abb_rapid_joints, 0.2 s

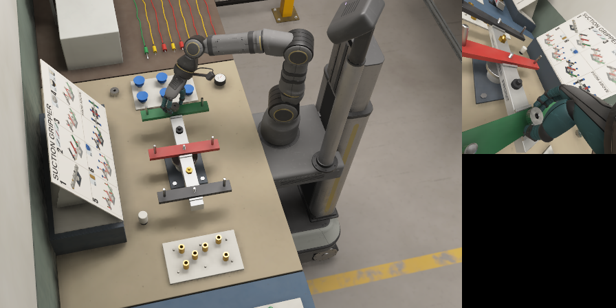R joints 17 -10 -2 115 34 56 -66, 420 -33 941, -1 -1 -100, 85 53 -1, 35, tips 13 16 104, 20 63 105, 6 63 105. Torso joints 390. Base. Camera 602 1211 2491, -17 -54 -82, -97 23 5
MoveAbsJ [17.5,-10.4,-1.9,115.0,33.6,55.7,-65.6], vmax, fine, tool0;
g_MoveTo 34.8;
Set_thumb [12.6,15.7,104.2];
Set_index [19.8,62.9,105.1];
Set_middle [5.7,63.2,104.8];
Set_torso [390.1];
Set_base [0.0,0.0,0.0];

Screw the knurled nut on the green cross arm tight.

MoveAbsJ [15.8,2.4,-6.6,101.6,38.3,77.5,-96.5], vmax, fine, tool0;
g_MoveTo 34.7;
Set_thumb [12.5,16.1,104.2];
Set_index [19.7,63.1,105.1];
Set_middle [5.7,63.3,104.8];
Set_base [0.0,-0.1,0.0];
